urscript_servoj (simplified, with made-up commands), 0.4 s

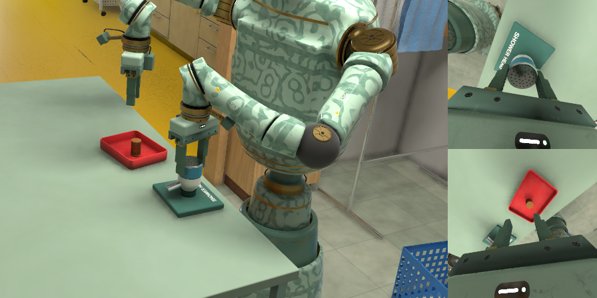R joints 115 40 -107 112 -108 95 -95, 442 -165 175, 1 0 -100, -71 -71 -1, 46. L joints 68 21 -66 103 118 -138 -139, 439 70 90, 0 1 -100, 100 9 0, 54. Torso joints 338. Camera 1251 981 722, -64 -64 -43, -74 67 11
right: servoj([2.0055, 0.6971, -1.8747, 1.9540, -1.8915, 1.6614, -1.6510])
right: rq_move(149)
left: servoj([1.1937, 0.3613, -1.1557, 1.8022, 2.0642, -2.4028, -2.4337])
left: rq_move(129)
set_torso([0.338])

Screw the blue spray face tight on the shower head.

right: servoj([2.0043, 0.6973, -1.8754, 1.9535, -1.8921, 1.6602, -1.6512])
left: servoj([1.1538, 0.3412, -1.1100, 1.8001, 2.0772, -2.4764, -2.7006])
left: rq_move(152)
